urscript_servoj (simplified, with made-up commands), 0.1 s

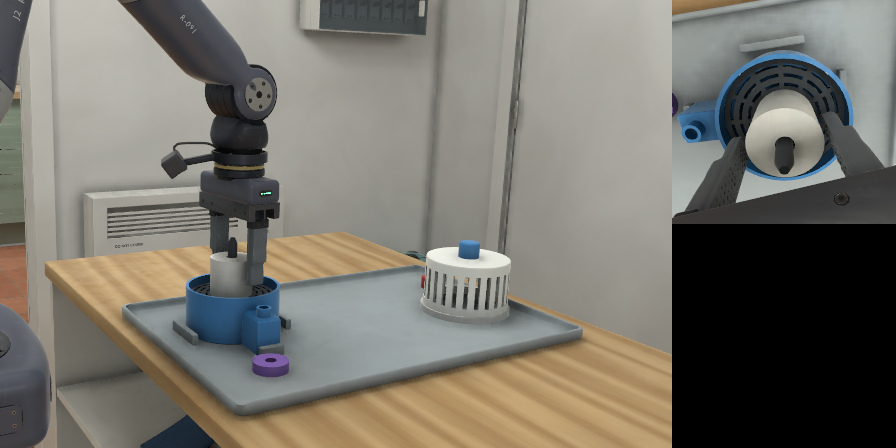R joints -8 29 104 0 48 0, 432 55 87, -1 0 -100, -15 99 0, 67. Torso joints 533. Base. Camera -19 -859 369, 54 82 -21, 84 -54 4
servoj([-0.1474, 0.5063, 1.8095, -0.0017, 0.8310, -0.0066])
rq_move(100)
set_torso([0.533])
set_base([0.000, 0.000, 0.0000])

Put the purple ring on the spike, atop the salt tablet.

servoj([-0.1408, 0.4435, 1.7849, -0.0023, 0.9187, -0.0259])
set_base([0.000, 0.000, 0.0001])
